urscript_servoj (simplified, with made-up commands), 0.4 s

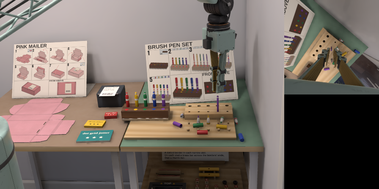R joints 45 63 67 0 51 16, 723 -693 933, -1 2 -100, -87 -49 0, 18. Torso joints 252. Base. Camera -761 -641 1519, 91 16 -38, 14 -99 -9
servoj([0.7869, 1.0917, 1.1780, 0.0061, 0.8895, 0.2721])
rq_move(230)
set_torso([0.252])
set_base([0.000, 0.000, 0.0000])

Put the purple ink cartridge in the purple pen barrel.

servoj([0.7829, 1.0878, 1.2043, -0.0065, 0.8452, 0.2851])
set_base([0.000, 0.000, -0.0001])
